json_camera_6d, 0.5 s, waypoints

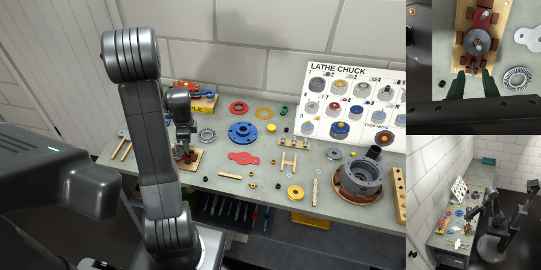R -60 35 1080, 7 66 75, 2 -75 66, 30. Base. Camera 921, -7 -66 -75
{"arm": {"position": [-0.060, 0.035, 1.080], "rotation": [-0.998, 0.030, 0.062, 0.019, -0.750, 0.662], "gripper": 0.030}, "base": [0.000, 0.000, 0.000]}

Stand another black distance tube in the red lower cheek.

{"arm": {"position": [-0.009, 0.096, 1.035], "rotation": [-0.903, 0.358, -0.239, -0.426, -0.660, 0.619], "gripper": 0.032}, "base": [0.001, 0.000, 0.000]}
